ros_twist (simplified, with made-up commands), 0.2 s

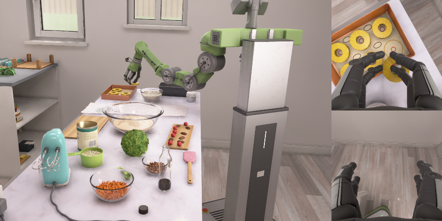R 479 -381 1150, 64 -30 -71, -42 -91 0, 126, tips 18 -74 147, 18 74 147, -18 74 147, -18 -74 147. L 687 443 997, 33 18 -93, 48 -88 0, 9, tips 18 13 146, 18 -12 145, -18 -16 146, -18 16 146. Base. Camera -1472 1184 1519, 86 -40 -30, -42 -91 3

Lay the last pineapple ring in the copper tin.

right_twist: {linear: {x: 0.000, y: 0.000, z: 0.000}, angular: {x: 0.00, y: 0.00, z: 0.00}}
right_gripper: {position: 0.126}
right_thumb: {thumb_x: 0.000, thumb_y: 0.000, thumb_z: 0.000}
right_index: {index_x: 0.000, index_y: 0.000, index_z: 0.000}
right_middle: {middle_x: 0.000, middle_y: 0.000, middle_z: 0.000}
right_ring: {ring_x: 0.000, ring_y: 0.000, ring_z: 0.000}
left_twist: {linear: {x: 0.089, y: 0.050, z: -0.027}, angular: {x: 0.00, y: 0.00, z: 0.00}}
left_gripper: {position: 0.009}
left_thumb: {thumb_x: 0.000, thumb_y: 0.000, thumb_z: 0.000}
left_index: {index_x: 0.000, index_y: 0.000, index_z: 0.000}
left_middle: {middle_x: 0.000, middle_y: 0.000, middle_z: 0.000}
left_ring: {ring_x: 0.000, ring_y: 0.000, ring_z: 0.000}
cmd_vel: {linear: {x: 0.000, y: 0.000}, angular: {z: 0.00}}
